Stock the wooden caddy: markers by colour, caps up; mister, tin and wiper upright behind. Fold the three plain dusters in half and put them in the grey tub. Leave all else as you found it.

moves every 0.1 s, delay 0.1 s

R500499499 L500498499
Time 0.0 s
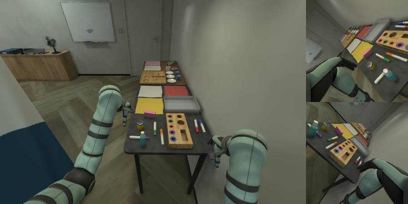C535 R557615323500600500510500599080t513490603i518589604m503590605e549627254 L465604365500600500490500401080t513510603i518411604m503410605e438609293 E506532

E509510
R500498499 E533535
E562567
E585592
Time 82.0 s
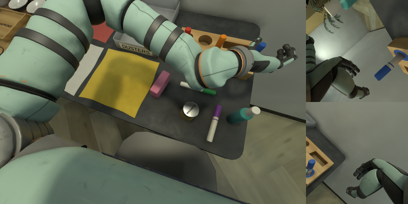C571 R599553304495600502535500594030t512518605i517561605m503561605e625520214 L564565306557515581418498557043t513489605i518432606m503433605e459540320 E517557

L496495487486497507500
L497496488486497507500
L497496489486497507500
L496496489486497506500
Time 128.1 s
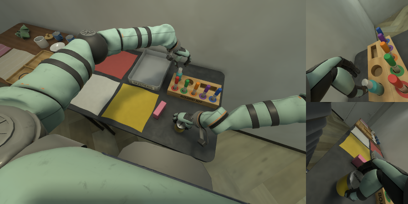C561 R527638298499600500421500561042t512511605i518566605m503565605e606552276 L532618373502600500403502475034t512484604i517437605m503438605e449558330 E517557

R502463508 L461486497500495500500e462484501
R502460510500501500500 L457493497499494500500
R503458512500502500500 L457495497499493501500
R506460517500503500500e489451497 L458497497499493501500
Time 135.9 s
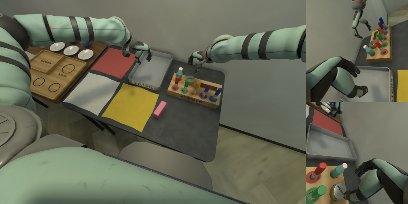C561 R545615363500600501469499595051t513507604i518572605m504572606e586532289 L484609371500600500413500452034t512484604i517437605m503438605e405543321 E517557

R470496469500486500500
R469500467499485501500
R470501468499485501500
R470501468499485500500
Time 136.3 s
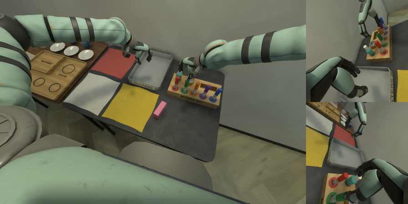C561 R532613351500600501449499586052t513507604i518572605m504572606e587528287 L484609371500600500413500452034t512484604i517437605m503438605e406544321 E517557

R469500468499484500500
R470500468500484500500
R470501468500485500500
R470503468499486500500
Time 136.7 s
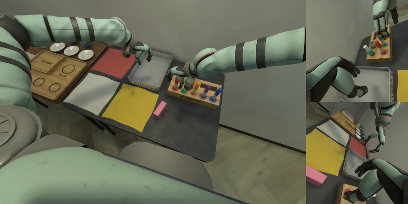C561 R518614338500600501430499571052t513507604i518572605m504572606e586528288 L484609371500600500413500452034t512484604i517437605m503438605e406544321 E517557

R472506470499486500500
R476516474499488501500
R482527479500491501500
R490532486500495500500
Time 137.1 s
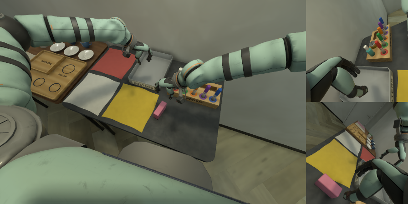C561 R507620326500600500418500557052t513507604i518572605m504572606e582532290 L484609371500600500413500452034t512484604i517437605m503438605e406544321 E517557

R496533492500498500500
R498532495
R499528496
R500524497
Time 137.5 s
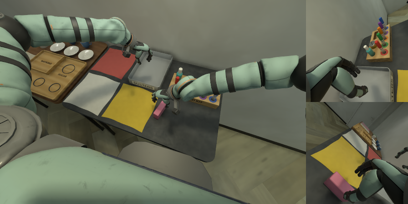C561 R504635323500600500416500554052t513507604i518572605m504572606e581547292 L484609371500600500413500452034t512484604i517437605m503438605e406544321 E517557

R500521497
R500517497
R501514497
R501510498
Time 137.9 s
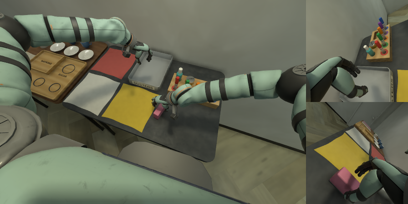C561 R504644322500600500416500554052t513507604i518572605m504572606e581557291 L484609371500600500413500451034t512484604i517437605m503438605e406544321 E517557

R500506499
R500503498
hold
hold
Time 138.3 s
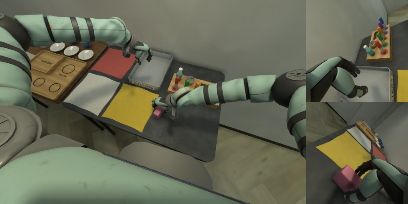C561 R504647322500600500416500554052t513507604i518572605m504572606e580560290 L484609371500600500413500452034t512484604i517437605m503438605e406544321 E517557

hold
hold
hold
R501498500
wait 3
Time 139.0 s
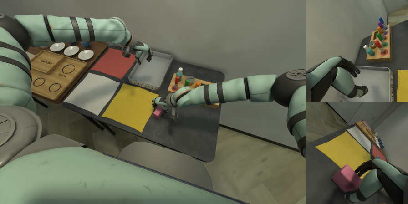C561 R504647322500600500416500554052t513507604i518572605m504572606e580560290 L484609371500600500413500452034t512484604i517437605m503438605e406544321 E517557

Rt500506500i500495500m500495500
hold
Rt500506500i500495500m500495500
Rt500505500i500495500m500495500
Rt500504500i500495500m500495500
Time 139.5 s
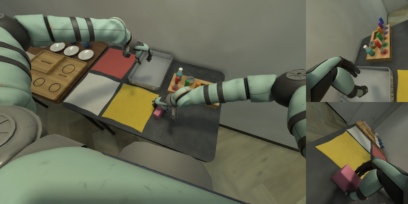C561 R504647322500600500416500554041t513513604i518567605m504567606e580560290 L484609371500600500413500452034t512484604i517437605m503438605e406544321 E517557

Rt500504500i500495500m500494500
Rt500504500i500495500m500494500
Rt500504500i500495500m500494500
Rt500504500i500495500m500494500
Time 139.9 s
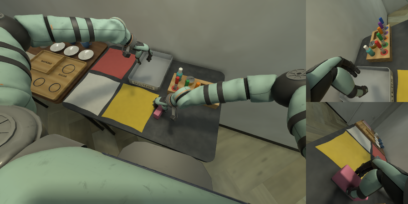C561 R504647322500600500416500554032t513517604i518561605m504561606e580560290 L484609371500600500413500452034t512484604i517437605m503438605e406544321 E517557

Rt500499500i500495500m500499500
Rt500503499i500498499m500498499
Rt501511497i500495498m500496498
Rt501519495i499491497m500494497
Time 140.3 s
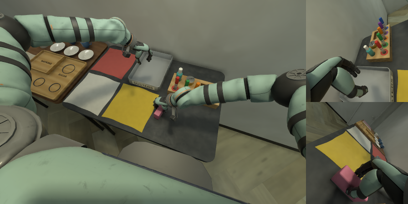C561 R504647322500600500416500554028t513517604i518558605m504558606e580560290 L484609371500600500413500451034t512484604i517437605m503438605e406544321 E517557

Rt501520495i499489497m500493498
hold
Rm500493498
hold
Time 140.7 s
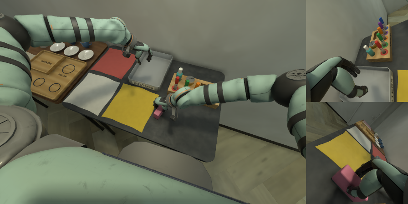C561 R504647322500600500416500554026t513519604i517558605m504558605e580560290 L484609371500600500413500452034t512484604i517437605m503438605e406544321 E517557

hold
R501495499
R502490499500501500500
R503485499500502500500e502487502
R503481500500503500500
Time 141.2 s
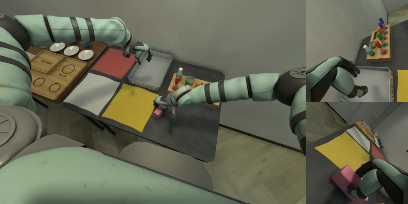C561 R504645322500600500416500555026t513519604i517558605m504558605e581559290 L484609371500600500413500451034t512484604i517437605m503438605e406544321 E517557

R504476500500503500500
R505472500500503500500
R505468500500504500500
R506463501500505500500
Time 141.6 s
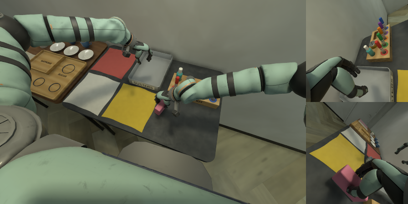C561 R506633323500600500419500559026t513519604i517558605m504558605e584551291 L484609371500600500413500452034t512484604i517437605m503438605e406544321 E517557

R507460501500506500500
R509458502500506500500
R513459504499508500500
R517462506499511500500e510465490
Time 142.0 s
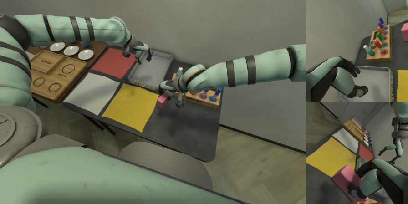C561 R510616325500600500425500566026t513519604i517558605m504558605e588538289 L484609371500600500413500452034t512484604i517437605m503438605e406544321 E517557

R523469509500513500500e511472488
R528475512500515500500
R530484513500516500500
R531492513500516500500
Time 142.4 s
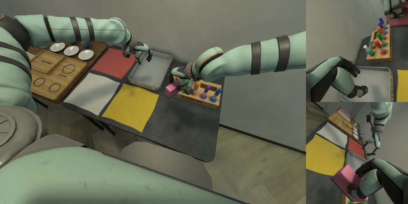C561 R520604330500600500441500581026t513519604i517558605m504558605e593526284 L484610371500600500413500452034t512484604i517437605m503438605e406544321 E517557

R531495514500516500500
R532497514500516499500
R532498514500516499500
R531498514500516500500
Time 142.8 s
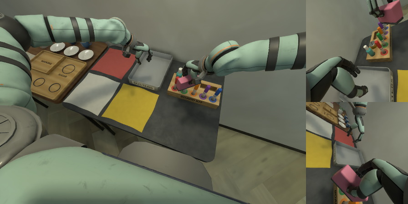C561 R532603336500600499460500592026t513519604i517558605m504558605e598524280 L484610371500600500413500451034t512484604i517437605m503438605e406544321 E517557

R531498514500516500500
R532498514501516499500
R532498514501516499500t500518495i500489497
R531498515500516500500
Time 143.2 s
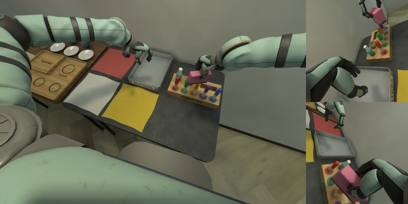C561 R548603343500600500487500599026t513519604i517558605m504558605e602525277 L484609371500600500413500452034t512484604i517437605m503438605e406544321 E517557

R531498514500516500500
R531498514500515499500e500500500
R531498514500515499500e498498501
R531499514501516500500
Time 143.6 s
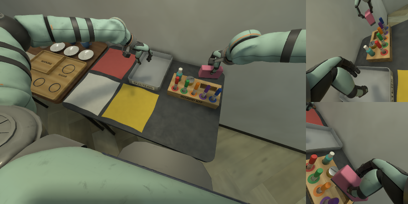C561 R562603350500600499511501599026t512519604i517558605m504558605e603525276 L484609371500600500413500451034t512484604i517437605m503438605e405544321 E517557

R530503514501516500500
R527510512500514499500
R519521508500510499500
R510529503501505500500
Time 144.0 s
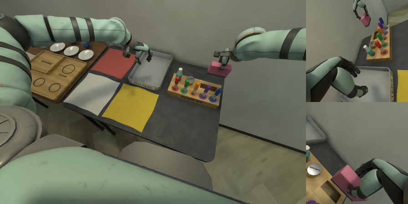C561 R574606357500600499532501595026t512519604i517558605m504558605e602527277 L484610371500600500413500451034t512484604i517437605m503438605e406544321 E517557

R504530501
R500528499
R500526498
R499523498e494517507
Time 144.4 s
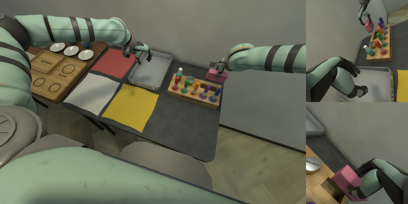C561 R576620357499600500535501594026t512519604i517558605m504558605e602536280 L484610371500600500413500451034t512484604i517437605m503438605e405544321 E517557

R500520499e494514506
R500518498
R500514498
R500511498
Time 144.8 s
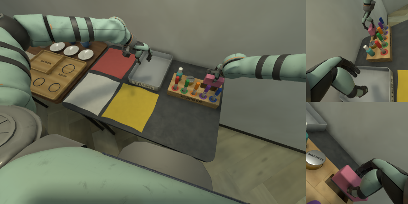C561 R576629357499600500535501594026t512519604i517558605m504558605e600542281 L484609371500600500413500451034t512484604i517437605m503438605e405544321 E517557

R500509499
R500506499
hold
R500500499
